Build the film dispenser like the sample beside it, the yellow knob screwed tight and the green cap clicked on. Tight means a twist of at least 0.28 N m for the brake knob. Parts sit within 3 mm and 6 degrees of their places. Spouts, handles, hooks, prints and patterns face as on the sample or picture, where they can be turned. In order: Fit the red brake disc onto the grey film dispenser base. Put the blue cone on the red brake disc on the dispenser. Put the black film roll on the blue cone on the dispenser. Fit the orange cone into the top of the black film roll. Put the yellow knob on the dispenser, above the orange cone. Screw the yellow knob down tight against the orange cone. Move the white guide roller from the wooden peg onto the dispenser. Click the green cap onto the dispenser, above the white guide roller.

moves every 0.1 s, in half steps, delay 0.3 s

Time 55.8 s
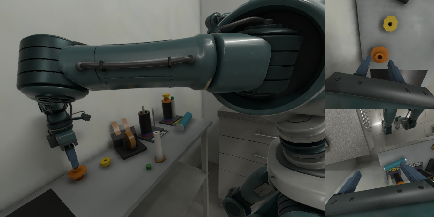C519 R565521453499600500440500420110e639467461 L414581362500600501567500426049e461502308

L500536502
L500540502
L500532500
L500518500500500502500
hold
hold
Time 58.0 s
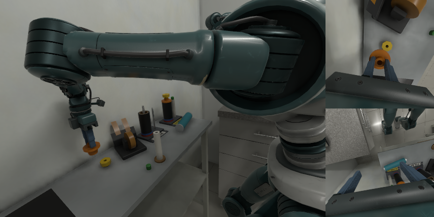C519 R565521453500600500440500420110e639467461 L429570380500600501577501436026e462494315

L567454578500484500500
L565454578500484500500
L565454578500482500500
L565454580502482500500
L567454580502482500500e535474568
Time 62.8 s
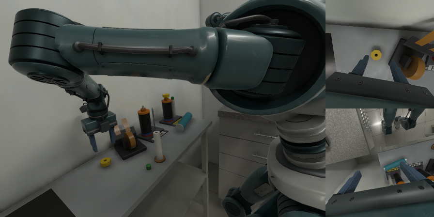C519 R565521453499600500440500420110e639467461 L435580379490599509569500573061e462496307

hold
hold
hold
L500522500500500500490
L500544502
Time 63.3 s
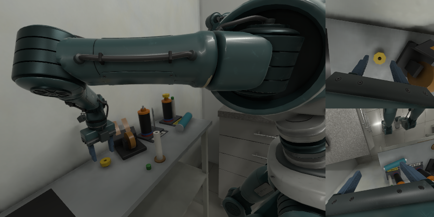C519 R565521453499600500440500420110e639466461 L434586377490599510566499575061e461500307

L500550502
L500538502
L502520500
hold
hold
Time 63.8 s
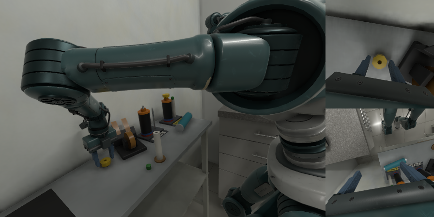C519 R565521453500600500440500420110e639466461 L434595378490599510566499575051e461504310

L498500500500502500482
hold
L500500500500500500500
hold
hold
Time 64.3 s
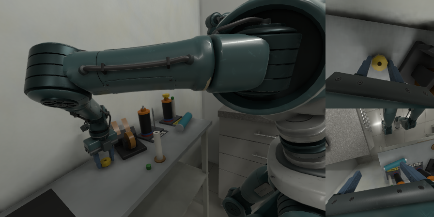C519 R565521453499600500440500420110e639466461 L434596378490599510567499575042e461505310

L500500500500500500492
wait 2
L500480500
L501456502500498500500
L506428508500490500500
L512414517500480498500
L526416535500458494500e506450524
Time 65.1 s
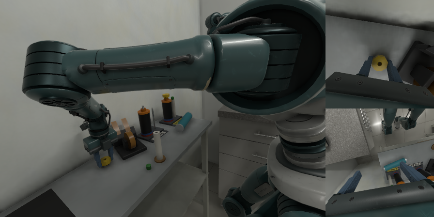C519 R565521453500600500440500420110e639466461 L434591378490599510566499575041e461502309

L538428553498436491500e506458549
L546442565498424491500e509464564
L545456567498420493500
L545460567497418495500
L549462568497418495500
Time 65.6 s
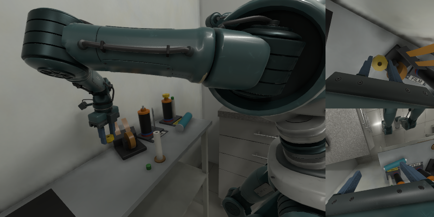C519 R565521453500600500440500420110e639467461 L441573387491599506534498594041e462493313

L549462568499416498500
L547464567498418500500
L547464567496418501500
L547464567496418501500
L547464567495418503500
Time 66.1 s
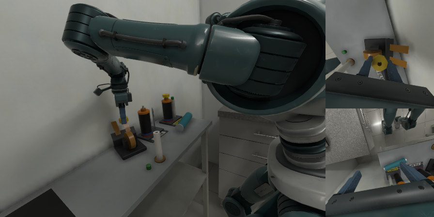C519 R565521453500600500440500420110e639467461 L453562405494600497459500591041e466487332

L548464565495418503500
L545466561497424505500
L538474555497434505500
L526492537497454505500
L516508520497474503500
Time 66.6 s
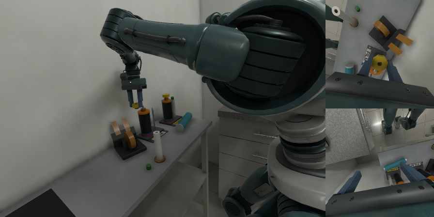C519 R565521453500600500440500420110e639467461 L466552423498599489408502538041e477484354

L506510508
L501506502500496500500
hold
L498500500
hold
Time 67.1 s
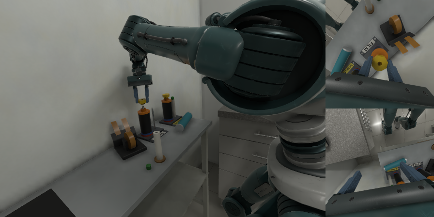C519 R565521453500600500440500420110e639467461 L471551430498599486400500509041e485486364

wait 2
L500508500500496498500
L500514500501494496500
L498516500500496498500
L498514500
L500514500
L500512500
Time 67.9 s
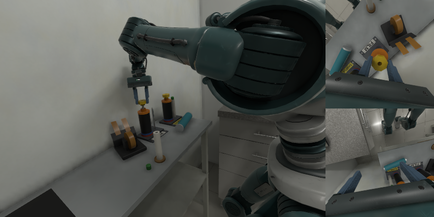C519 R565521453499600500440500420110e639467461 L471553430501599486400501506041e485487364

hold
hold
hold
L500502500500522500500
L498502500500550498500
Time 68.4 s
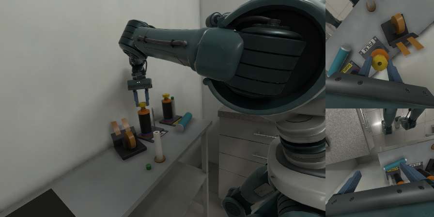C519 R565521453499600500440500420110e639467461 L471556430500599486400501506041e485488364

L498502500500578498500
L498502501500600498500e493490488
L498502501500610498500
L498502501500612500500
L500502502500612500500
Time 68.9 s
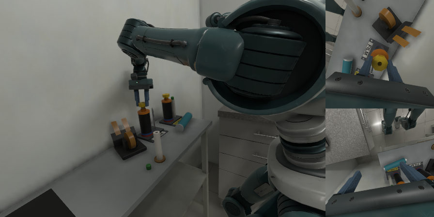C519 R565521453499600500440500420110e639467461 L471556430495599488412501547041e484488363

L500502502500610500500
L500502502500610500500
L500502502500612500500
L501502502500612500500
L501502502500612500500
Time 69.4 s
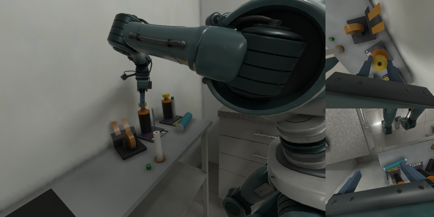C519 R565521453499600500440500420110e639467461 L471556430487599500506500600041e479486356

L501502502500610500500
L501502502500610500500e484516482
L502502500500612500500
L502502500500612500500
L502502500500612502500
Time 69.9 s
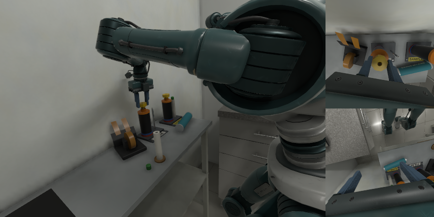C519 R565521453499600500440500420110e639467461 L471556431493599511583500555041e474489351

L502502500500612500500
L502502500500612500500
L500502498500612502500
L500502498500612500500
L500502498500612500500
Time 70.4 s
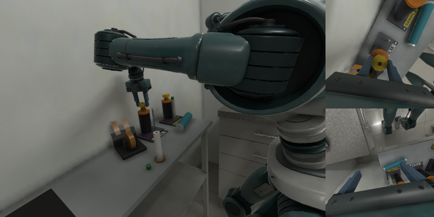C519 R565521453499600500440500420110e639467461 L471556431507599512585500447041e471496349

L500502498502612500500
L500502498502612500500
L499502498502612500500
L499502498502612500500
L499502498502612500500
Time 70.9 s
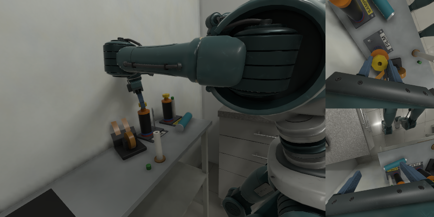C519 R565521453499600500440500420110e639467461 L472556430514599500497501400041e475500356

L498502500500608500500
L498502500500594500500
L498502500502574500500
L498502500500546500500
L498502500500522500510
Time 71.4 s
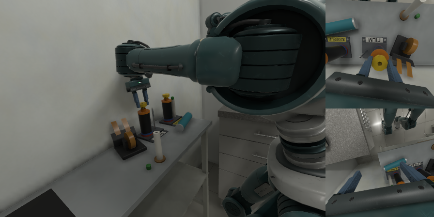C519 R565521453499600500440500420110e639467461 L471556430509599489420501440041e479501361

L500502500500508500500
hold
L500500500
hold
hold
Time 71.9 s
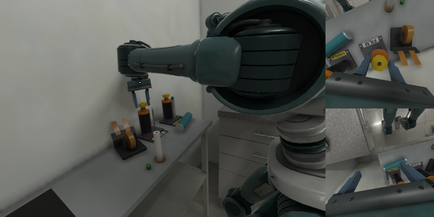C519 R565521453500600500440500420110e639467461 L471556430506599487406501467051e480501362

L500500500500476500500
L500500500500450500500e497494497
L501498502500420500500
L501498502500398500500
L502500500500390500500
L500500502500388500500
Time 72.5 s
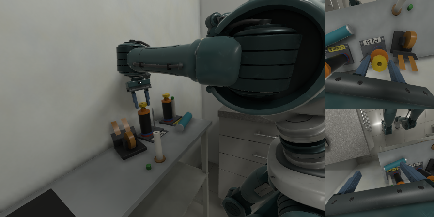C519 R565521453499600500440500420110e639467461 L471556430509599490423501437051e479500361

L501498502500386500500
L501498502500386500500
L500498502500386498500e482482473
L500498502500386498500
L498498501500386500500
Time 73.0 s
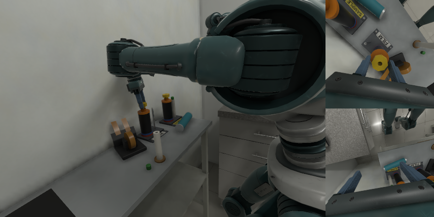C519 R565521453499600500440500420110e639467461 L472556431514599503516500401051e474499354

L498500501500386500500
L498500501500388498500
L500500502500386498500
L498500500500384500500
L498500500498386500500
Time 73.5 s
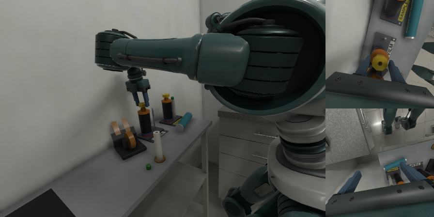C519 R565521453499600500440500420110e639467461 L471556431507599513589500455051e471495349

L498500500498388500500
L500500500500386500500
L498500500500386500500e521476522
L499500498500386498500
L499498498500386500500
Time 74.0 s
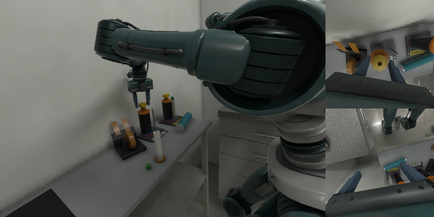C519 R565521453500600500440500420110e639467461 L471556431493599512583499556051e473489350

L500500498500386500500
L500500498500388500500
L500500498500386500500
L500500498500386500500
L500502498500386500500
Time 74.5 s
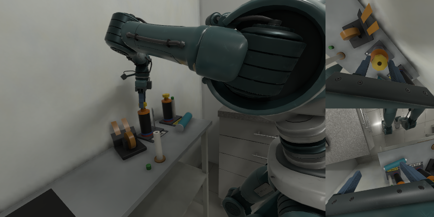C519 R565521453500600500440500420110e639467461 L471556430487599499492499600051e479485356

L502500499500386498500
L502500499500390498500
L502500499498410500500
L502500500498434500483
L502500500500464500500
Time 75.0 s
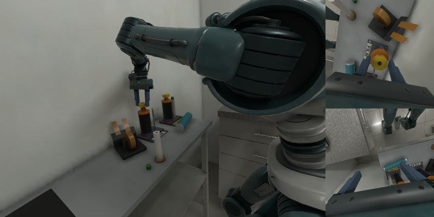C519 R565521453500600500440500420110e639467461 L471556430496599488406501533051e484487363

hold
hold
hold
L500500498500502500493
hold
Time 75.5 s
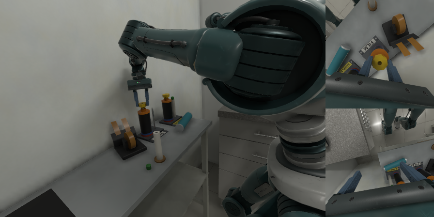C519 R565521453500600500440500420110e639467461 L471556430500599486400501502040e485488364

L500500498500500500504
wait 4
L500502498500526500500
L499502498500552500500
L498502500500580500500e498488491
L498502500500604500500
L498502500502614500500
L498502500502614500500
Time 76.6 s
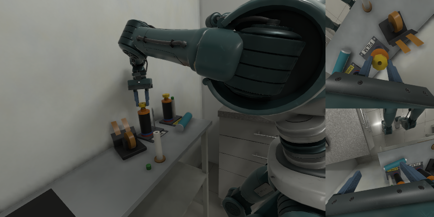C519 R565521453499600500440500420110e639467461 L471556430498599487402501520040e484488364

L498502501502614500500
L498502501502616500500
L498502501502614500500
L500502502502614500500
L500502502502614500500
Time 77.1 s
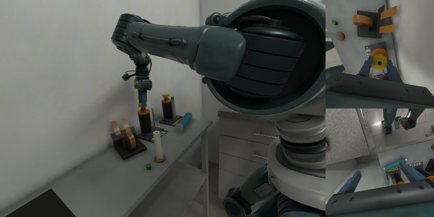C519 R565521453499600500440500420110e639467461 L471556430488599495464500593040e481485359

L500502502502614500500
L500502502502612499500
L500502502502614499500
L501502502502614499500
L501502502500612498500e490522489
